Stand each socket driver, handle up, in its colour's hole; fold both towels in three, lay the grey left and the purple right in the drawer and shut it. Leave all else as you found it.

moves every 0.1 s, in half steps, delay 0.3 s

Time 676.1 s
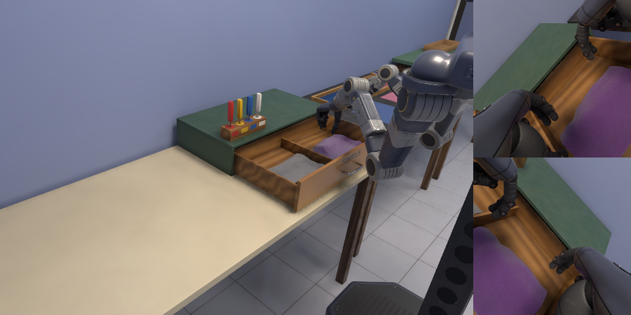C529 R627647618500600500411500546082t515498624i524596626m507595625r490540566l478539560e695642565 L597647585500600500546500411043t515482624i523425625m506424626r490460566l479461559e621638498

R505486495t500511500i500489500m500489501 L534480468
R507482496m500495500 L553472451503498503500t500495500i500505500m500506500
R510478494t500503500i500496500m500497500 L565470437509496507500t500496500i500504500m500505500
R512474493501500502500t500501500i500500499m500498500 L574474429516494509500t500496500i500504500m500505500
R516472494503498505500t500508500i500497500m500493499r500500499l500500498 L576482428523492513500t500496500i500504500m500505500
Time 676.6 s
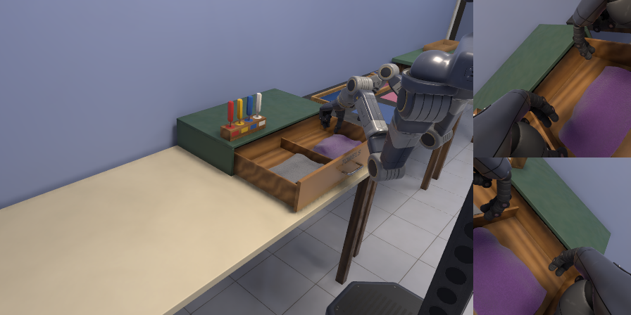C529 R627645617500600500411500546065t515506625i524587626m507586626r490540566l478539560e695641566 L602644581499600501546501411034t515478624i523428625m506430625r490460566l479461559e623640494

R519470493503498505500t500503500i500498500m500498500r500500501l500500499 L570492434526490518500t500496500i500504500m500505500
R523468492504498507500t500499500i500500501m500501500r500500501 L564498443528490518500t499496500i500505500m500505500
R525468491506496510500i500501500l501500501 L561504446529490516500t499495500i500505500m500505500
R527470491506496510500 L556510447529488516500t500495500i500505500m500505500
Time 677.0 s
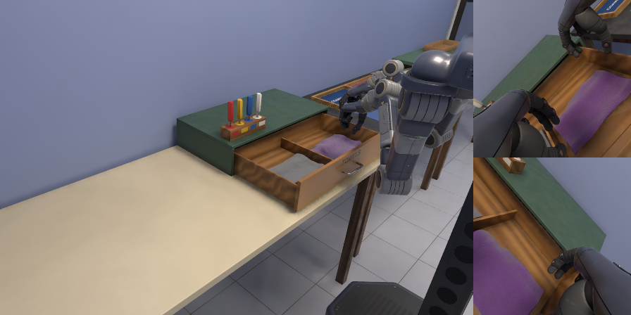C529 R631639616497600501411496546055t515513625i524583625m507582625r490540565l478539559e696641566 L619639565488598517550521416023t516473624i523434625m506437625r490460566l479461559e623646477

R527472491505496512500 L551530452528488518500t500495500i500505500m500505500
R525476491505496512500 L545550459526488520500t500495500i500505500m500505500
R523478492506498510500 L531566471522488517500t500495500i500505500m500505500
R521482493506498510500 L511572489518490511500t500495500i500505500m500505500
